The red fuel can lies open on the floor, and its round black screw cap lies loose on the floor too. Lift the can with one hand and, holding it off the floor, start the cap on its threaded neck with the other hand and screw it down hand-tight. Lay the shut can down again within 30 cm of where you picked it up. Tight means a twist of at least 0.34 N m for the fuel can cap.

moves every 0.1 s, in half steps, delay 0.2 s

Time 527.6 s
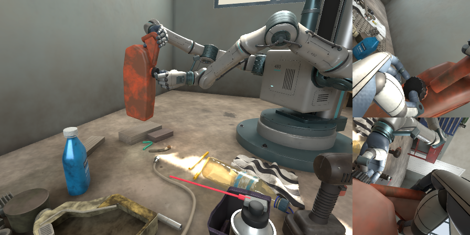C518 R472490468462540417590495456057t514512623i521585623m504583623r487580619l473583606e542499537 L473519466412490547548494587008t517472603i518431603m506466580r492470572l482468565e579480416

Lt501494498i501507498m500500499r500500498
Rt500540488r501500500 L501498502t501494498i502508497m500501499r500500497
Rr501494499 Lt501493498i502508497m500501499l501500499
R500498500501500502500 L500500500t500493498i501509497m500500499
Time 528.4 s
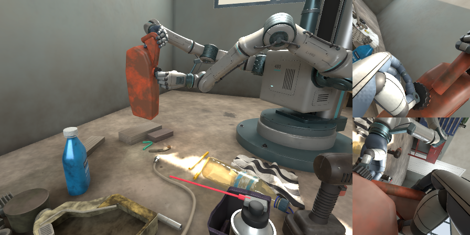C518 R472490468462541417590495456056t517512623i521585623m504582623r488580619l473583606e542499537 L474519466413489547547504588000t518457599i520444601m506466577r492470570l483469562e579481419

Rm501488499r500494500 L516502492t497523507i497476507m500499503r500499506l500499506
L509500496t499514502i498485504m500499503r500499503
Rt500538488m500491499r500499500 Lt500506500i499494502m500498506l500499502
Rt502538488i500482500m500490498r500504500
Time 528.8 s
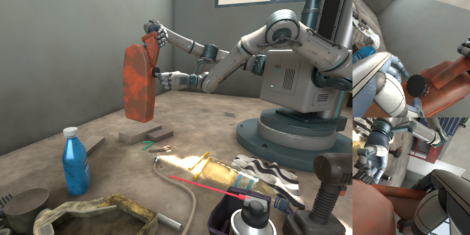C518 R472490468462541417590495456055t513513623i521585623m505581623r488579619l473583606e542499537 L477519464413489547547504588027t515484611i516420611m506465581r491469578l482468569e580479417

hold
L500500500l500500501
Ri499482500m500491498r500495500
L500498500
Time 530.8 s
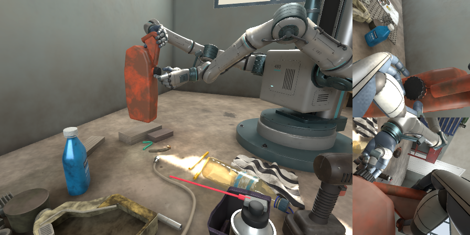C518 R472490468462541417590495456054t516514623i521586623m504581623r487578620l473583606e542499537 L476518465413490548548469582033t515488611i515417612m506464586r491469578l482468570e582476411

Rr500497500 L496498504t501495497i501504498
Rr500494499 Lt501496498i501504500
Rr500496500 Lt501496498i501505500
Rr500503500 L500500500t500496500i500504499
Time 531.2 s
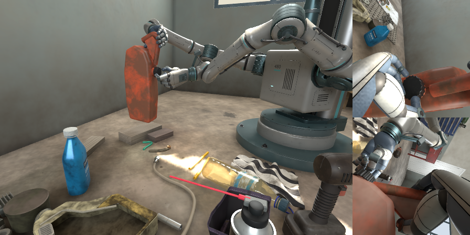C518 R472490468462541417590495456054t516514623i521586623m504581623r487580620l473583606e542499537 L476518465413490548548469582022t516480605i516423605m506464586r491469578l482468570e581477412

Lt501488497i502513495m500501497r500501496l501500498
Lt502480494i504519490m500502496l502501496
Rt499537488r500497500 Lt502482494i504518491m500502496r500501496
Rr500494500 L500498500489498505500t501493498i501508498m500502496r500501496l502500496
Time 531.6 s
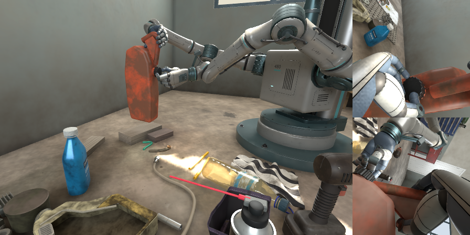C518 R472490468462541417590495456054t516514623i521586623m504581623r487581619l473583606e542499537 L475518465413490548548469582010t517472603i518430603m506464585r491469577l482468569e581477412

Rr500496500 L500498500477496512500t500497500i499503503m500502496r500501496l501501496
Rr500503500 L500500500473496513500t501495499i500504502m500501496r500501496l501501496e493510517
L499500498483498511500t501490496i501509497m500501496r500501496l501501496
Lt501488494i502511494m500501496r500501496l501500496
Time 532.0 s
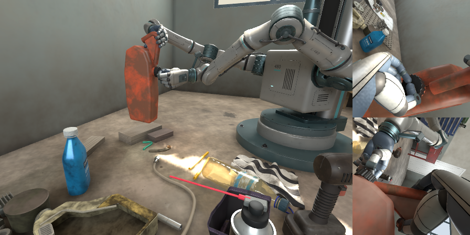C518 R472490468462541417590495456053t515514623i521586623m504579623r487578620l473583606e542499537 L476517465413490547548481585000t519459600i520444600m507467580r492470573l483469564e581477414

Rm501493499r500497500 L500498500t498503504i499502502m500497509r499498507l499498509
Rr501494499 Lt498505504i498500503m500497509
L507500496t499518503i497483504m500497509r500497506
Rm500492499r500503500 L516500492t498526506i496472507r500499502l500499502
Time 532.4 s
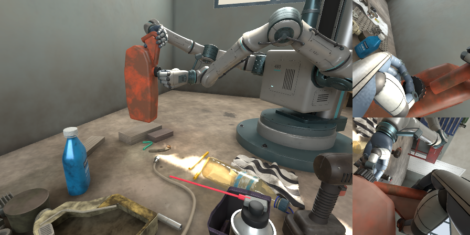C518 R472490468462541417590495456053t515514623i522586623m504580623r487580620l473583606e542499537 L475518465413489547549487586000t518457602i520446602m507466581r491470574l483469565e581478415

L516500492501500497500t497525507i495469508l500499502
L508500498502498495500
Rt502536489r500498500 L503500501504496494500t498508503i498493503
Rr500494500 L503500501504496494500t500504501i500501501
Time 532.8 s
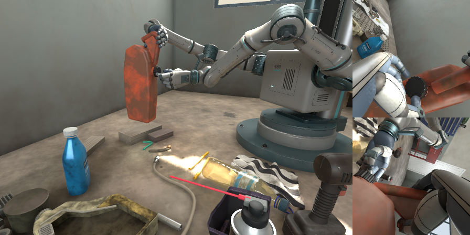C518 R472490468462541417590495456053t515514623i522586623m504580624r488581619l473583606e542499537 L478518464412490547548485586027t515483609i516417610m507464587r491468579l482468570e582477413

L502500499504498494500
Rr500503500 L502498499504498494500
L503498501504496494500i500501500
Rt499537489 L503498501504496494500
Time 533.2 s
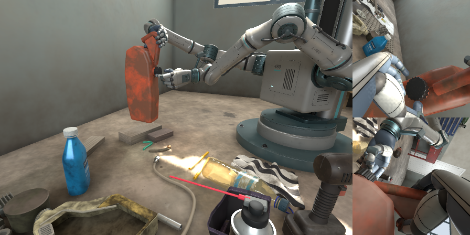C518 R472490468462541417590495456053t516514623i521586623m504579624r487577619l473583606e542499537 L478518464411493545545481587034t515488611i515415612m507464587r491468579l482468570e582476413

Rr500499500 L503498501504498494500
Rr500494500 L503498501505498493500
L503500501505498493500
Rt499537488r500502500 L503500501504496494500
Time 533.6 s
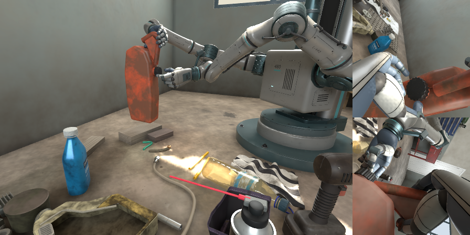C518 R472490468462541417590495456053t516514623i521586623m504579624r488581619l473583606e542499537 L479518464410496543542476587033t515488611i515416612m507464587r491468579l482468570e583475413

L503500501504496494500e500500496
L503498501504498494500
L502498499503498492500
Rr500496500 L504498503503498492500
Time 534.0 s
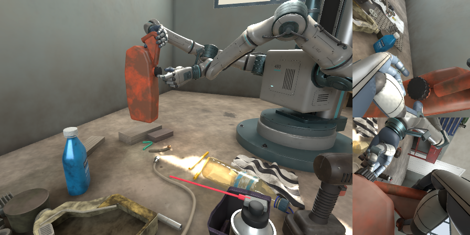C518 R472490468462541417590495456053t516514623i521586623m504579624r487581619l473583606e542499537 L479518464409500540539471588033t515489611i515416612m507464587r491468579l482468570e583474413

L503498501505496493500
Rr500498500 L503500501504496494500
Rr500503500 L502500499503498496500
hold
